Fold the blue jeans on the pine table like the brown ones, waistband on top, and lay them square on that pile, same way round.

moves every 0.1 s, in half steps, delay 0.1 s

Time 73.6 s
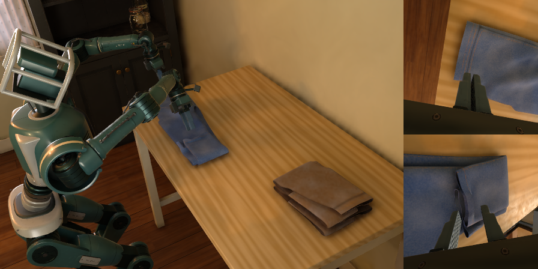C536 R461746598528584452542445428034e431689551 L428737682515599507543500410003e345686676

R486478520524498508500
R489482517522498507500
R494488511517498504500
R496494506
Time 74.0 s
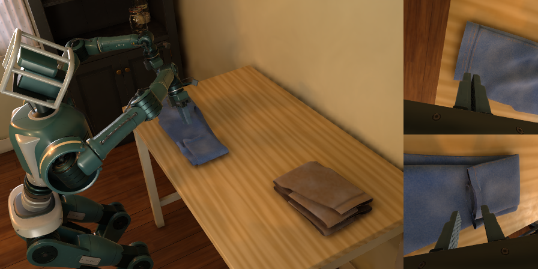C536 R459742602524592468546460420034e434684545 L428737682515599507543500410003e345686676

R499496503503500501500
R500500500
hold
hold
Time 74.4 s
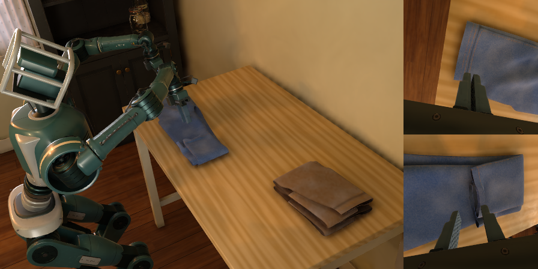C536 R459741603524593470546462420034e434684545 L428737682515599507543500410003e345686676

L498500501
L496500501 B501499500
L495500504 B501497500
L496500506 B502496500
L493500505 B502496500
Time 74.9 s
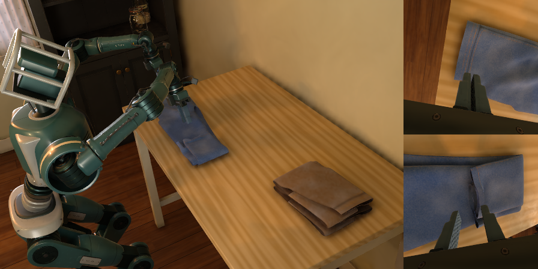C536 R459741602524592470546462420034e435684544 L428737682515599507543500410003e345687676

L490500508 B503495500
L488500509 B503494500
L488498509 B504493500
L487500510 B504492500
